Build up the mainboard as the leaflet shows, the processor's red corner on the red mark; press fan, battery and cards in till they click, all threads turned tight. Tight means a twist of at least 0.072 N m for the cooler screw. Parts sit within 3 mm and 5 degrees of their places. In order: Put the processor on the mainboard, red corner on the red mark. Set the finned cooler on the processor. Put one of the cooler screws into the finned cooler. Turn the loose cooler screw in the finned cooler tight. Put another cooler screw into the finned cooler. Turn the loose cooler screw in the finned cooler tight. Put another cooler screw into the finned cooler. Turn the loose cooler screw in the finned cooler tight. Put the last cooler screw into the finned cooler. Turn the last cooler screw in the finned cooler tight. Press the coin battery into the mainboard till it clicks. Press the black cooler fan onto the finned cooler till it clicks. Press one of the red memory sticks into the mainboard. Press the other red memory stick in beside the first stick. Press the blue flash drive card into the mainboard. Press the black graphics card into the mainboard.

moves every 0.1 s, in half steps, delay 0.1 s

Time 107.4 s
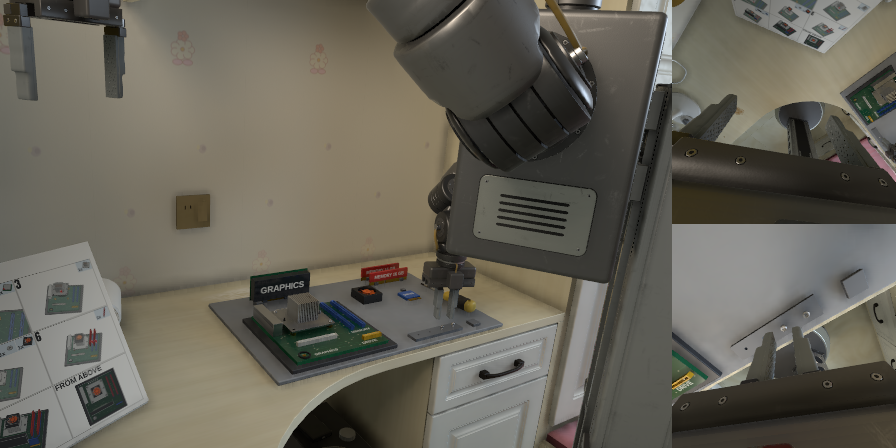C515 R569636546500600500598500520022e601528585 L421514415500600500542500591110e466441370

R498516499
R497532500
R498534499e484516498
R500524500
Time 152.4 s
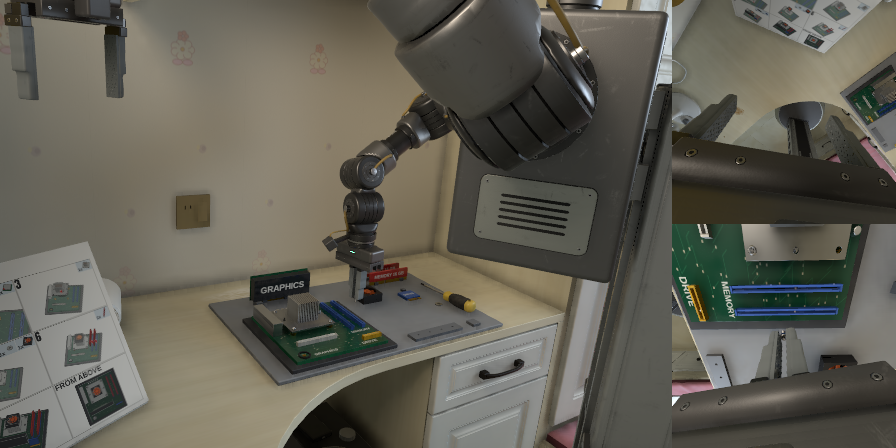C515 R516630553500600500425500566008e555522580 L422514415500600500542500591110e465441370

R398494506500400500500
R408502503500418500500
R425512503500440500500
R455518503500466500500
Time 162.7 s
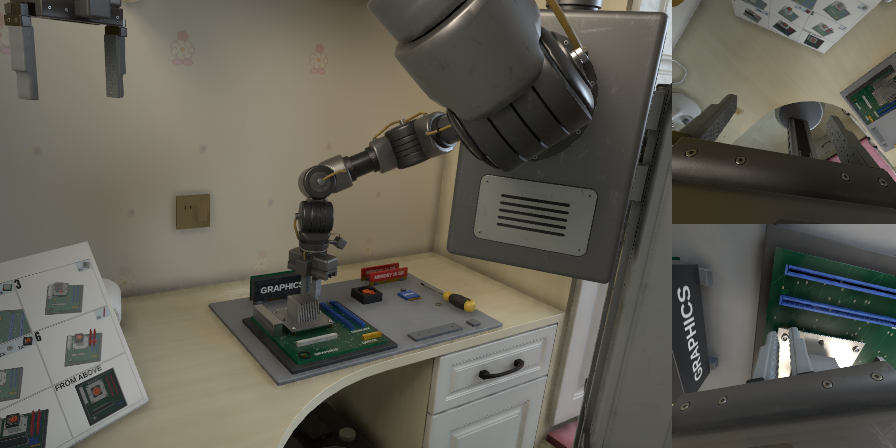C515 R491637554499600500593501464014e542536568 L421514415500600500542500591110e466441370

R501500498502370501500
R501500498500368500500
R500498500500368500500e481470498
R500500500500368500500
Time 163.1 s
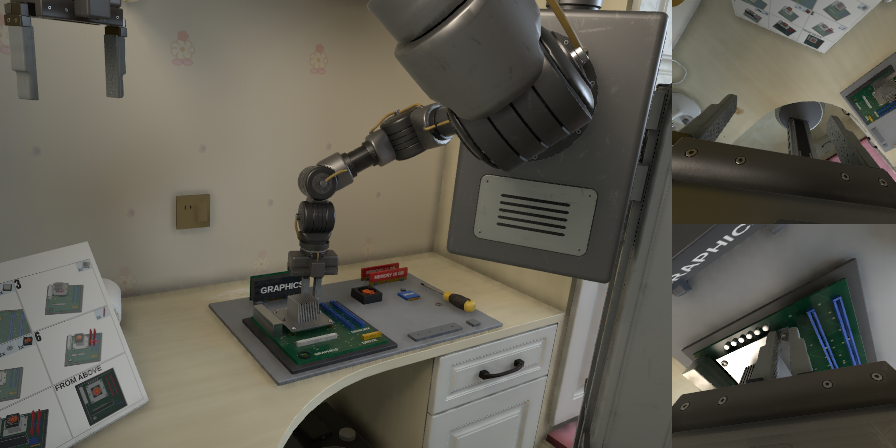C515 R491637554499600500591501541014e540533568 L421514415500600500542500591110e466441370

R500498500500368500500
R500500500500366500500
R500500500500368500500
R502500501502368501500e484482495
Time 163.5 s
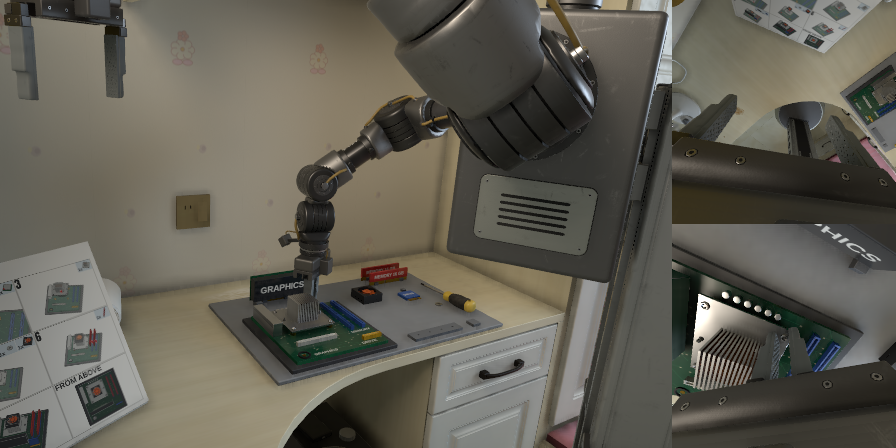C515 R491637554500600499515501599014e535526567 L421514415500600500542500591110e465441370

R500498500500376500493e494492498
R502500501500418500500
R500500500500464500500
R502500501
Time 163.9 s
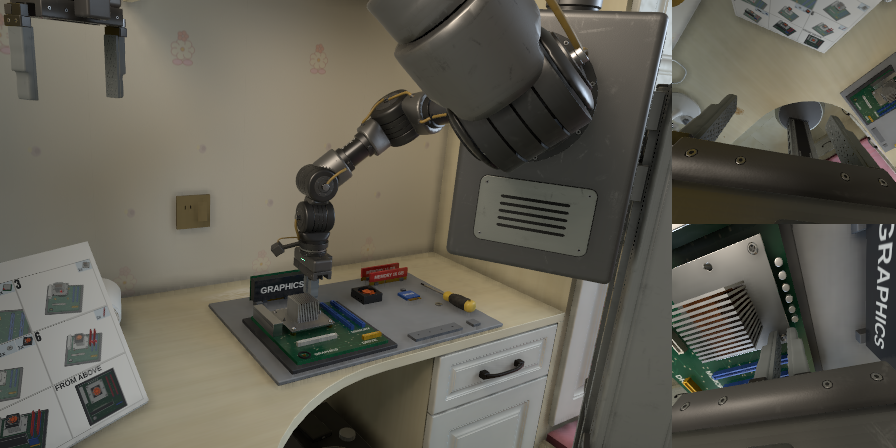C515 R491637554500600499450501586008e534525567 L421514415500600500542500591110e466442370

R502500501500508500500
R502500501500550500497
R500500500500596500500
R500500500500626500500
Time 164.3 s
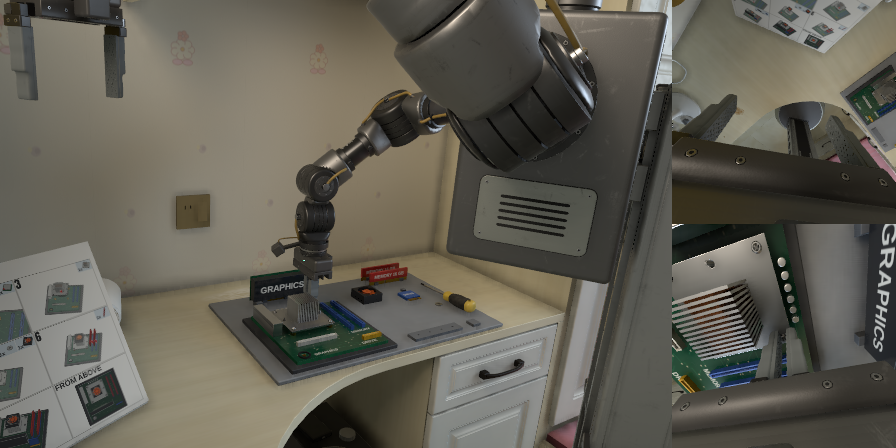C515 R491637554500600500465500594008e536527567 L421514415500600500542500591110e466442370

R500500500500634500500
R500500500500632500500
R500500500500632500500
R500500500500632500500
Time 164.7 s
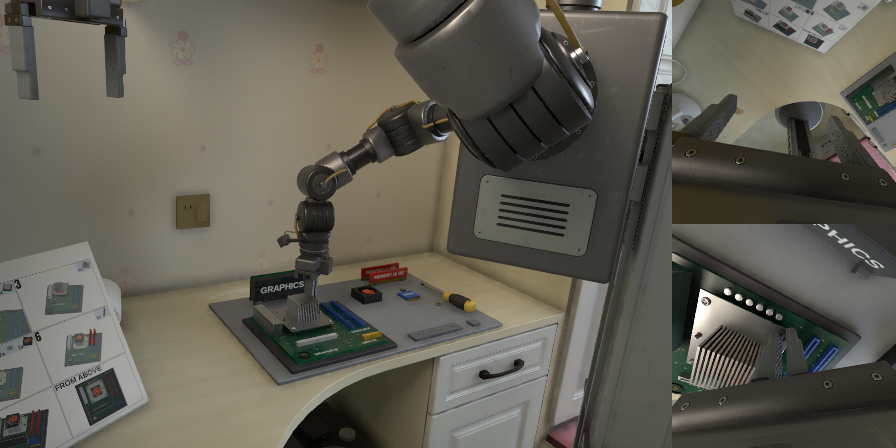C515 R491637554500600500541501591008e539532568 L421514415500600500542500591110e466442370

R500500500500632500500
R500500500500630500500
R500500500500632500500e514522498
R500500500500632500500
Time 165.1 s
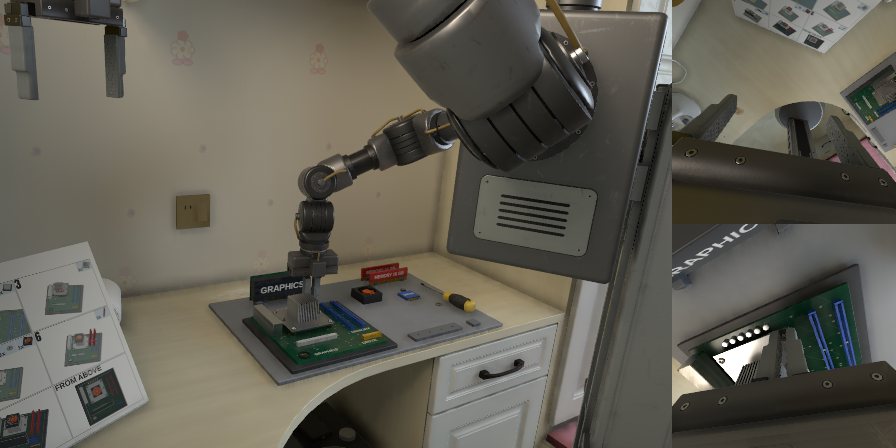C515 R491637554499600500597501525008e542538568 L421514415500600500542500591110e466442370

R500500500500634500500
R500500500500632500500
R500500500500632500500
R500500500500634500500
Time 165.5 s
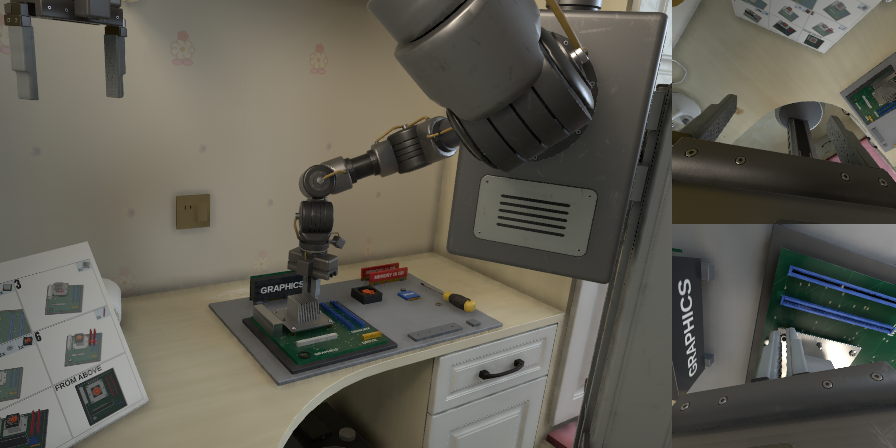C515 R491637554499600500580501441008e545542567 L421514415500600500542500591110e466442370

R500500500500634500500e508520493
R500500500500634500500e504510495
R499500502500634500500e502504497
R499500502500632500500e503500500
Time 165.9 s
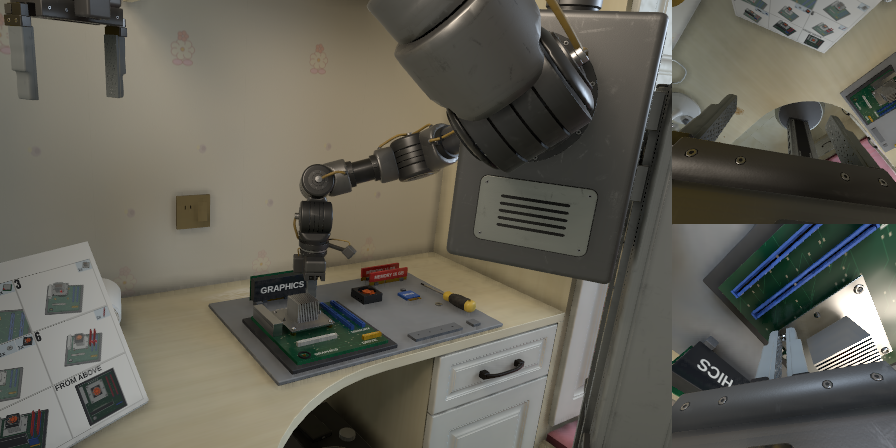C515 R491637554500600500492500400008e546547566 L421514415500600500542500591110e466441370

R499500502502632501500
R499498502502632501500e505510496
R499498502500626500500
R499498502500584500500
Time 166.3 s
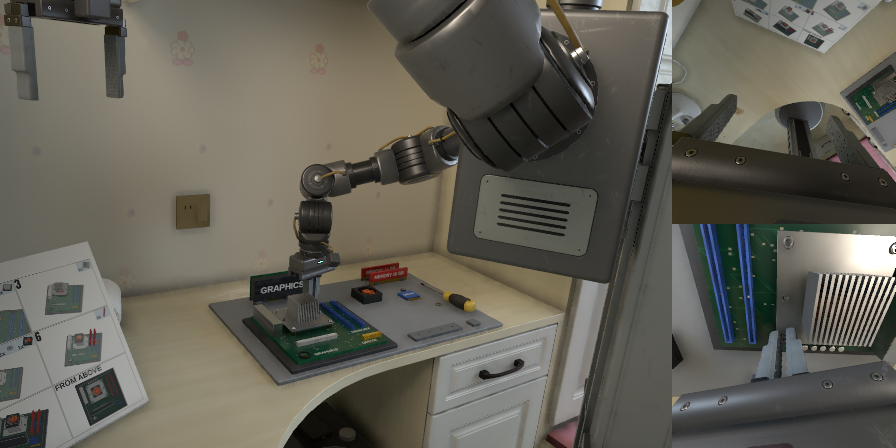C515 R491637554500600501424501435008e546548565 L421514415500600500542500591110e465441370

hold
hold
hold
R499498502502500501506
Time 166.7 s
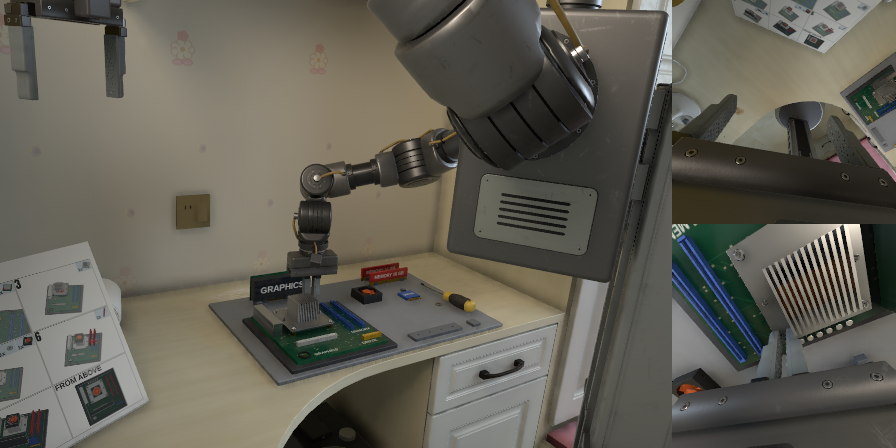C515 R491637554501600500406501467008e547549564 L421514415500600500542500591110e465441370

hold
hold
hold
R501500498500490500500
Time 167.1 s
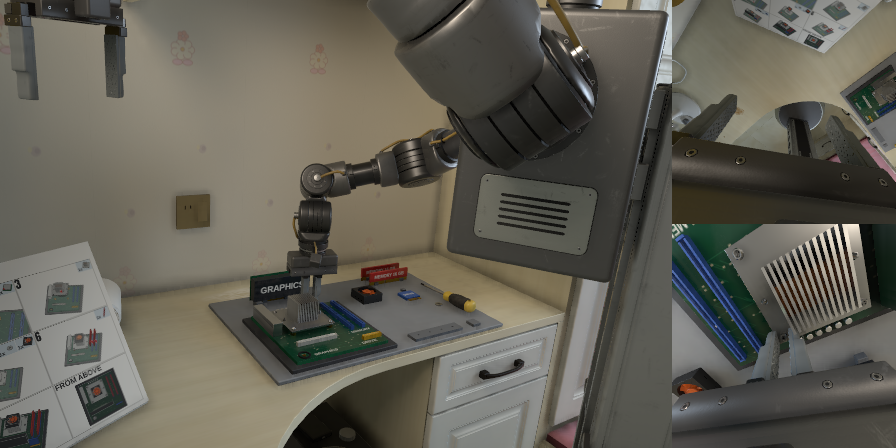C515 R491637554500600501405500468014e547549564 L421514415500600500542500591110e465441370

R501500498500448500500
R500500500500402500500
R500500500500374500500
R500500500500368500500e492472511
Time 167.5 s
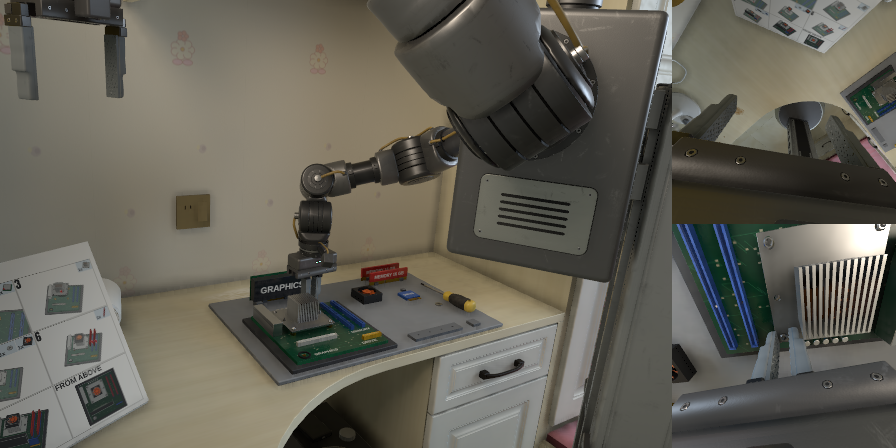C515 R491637554500600501427500431014e547548565 L421514415500600500542500591110e465441370

R500500500500368500500
R500500500500368500500
R501500498500366500500
R500500500500366500500
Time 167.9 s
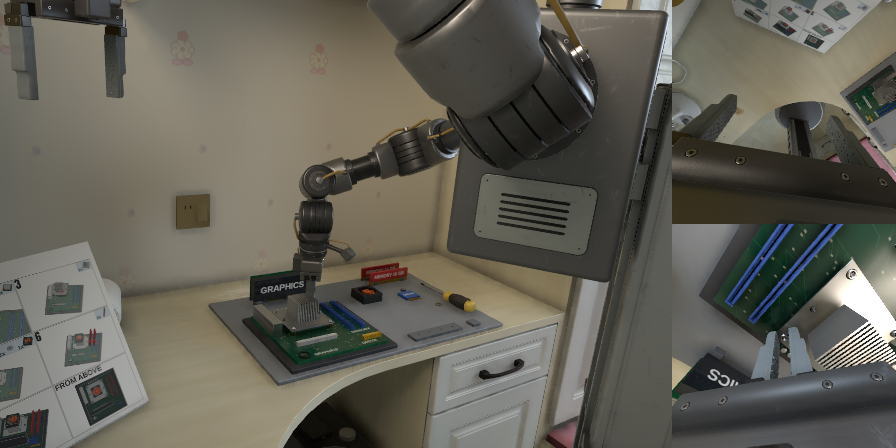C515 R491637554499600501508501400014e545543567 L421514415500600500542500591110e465441370

R500500500500366500500e490472507
R500500500500368500500
R500500500500368500500
R500500500500368500500
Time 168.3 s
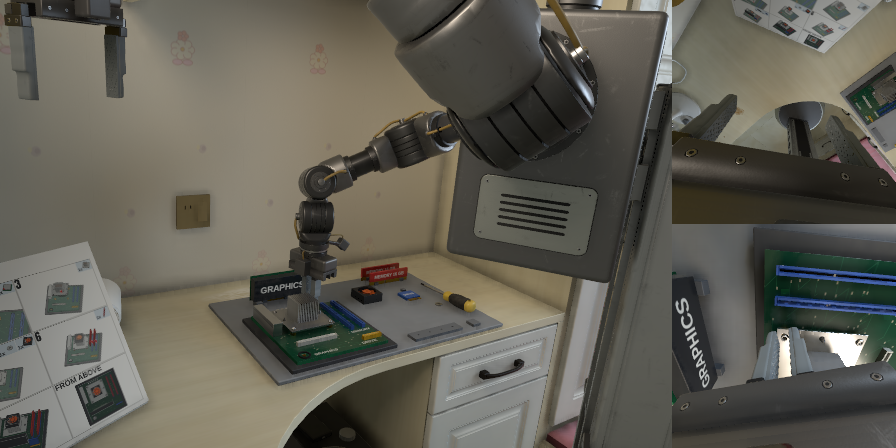C515 R491637554499600500589501454014e542537568 L421514415500600500542500591110e465441370

R500500500502368501500e483470502
R500500500502366501500
R500500500500366500500
R500500500500368500500
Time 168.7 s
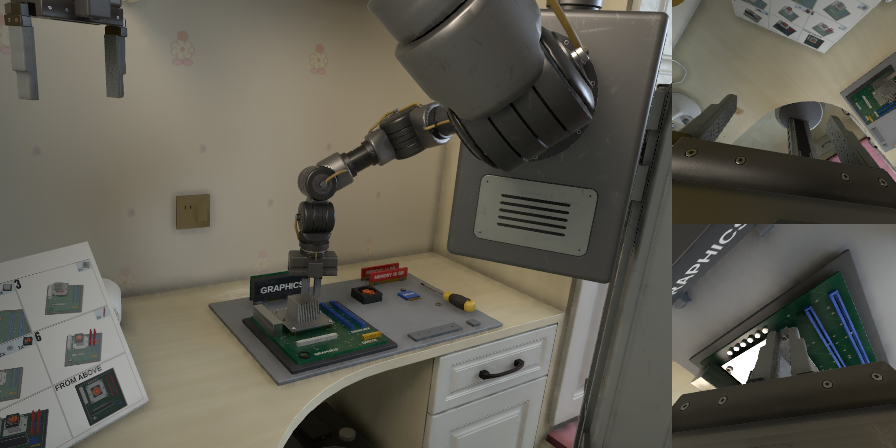C515 R491637554499600500591501540014e539532568 L422514415500600500542500591110e466442370

R500500500500368500500
R500500500500368500500e479468494
R500500500500368500500
R500500500500368500500e486480495
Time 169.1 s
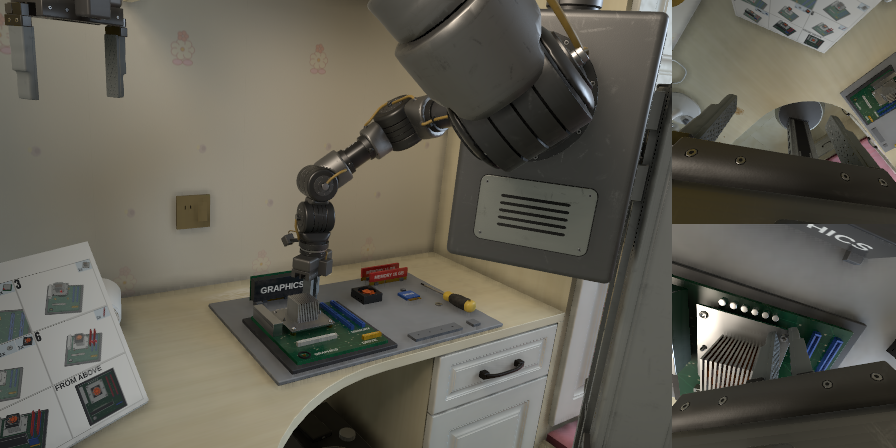C515 R491637554500600499537501593014e536528567 L422514415500600500542500591110e466441370

R501500498500366500500e498494499
R502500501500376500493
R502500501500416500500
R500500500500462500500
